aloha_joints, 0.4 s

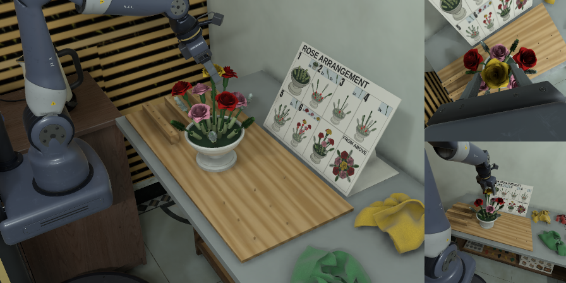R joints 4 13 94 -7 50 14, 509 -49 1132, 39 -12 -92, -26 -97 1, 68. Torso joints 543. Base. Camera -77 -1223 1841, 35 73 -58, 88 -47 -6
[0.066, 0.219, 1.639, -0.116, 0.881, 0.245, 0.61, 0.543, 0.000, 0.000, 0.000]

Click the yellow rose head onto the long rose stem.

[0.067, 0.171, 1.568, -0.106, 1.000, 0.227, 0.69, 0.543, 0.000, 0.000, 0.000]
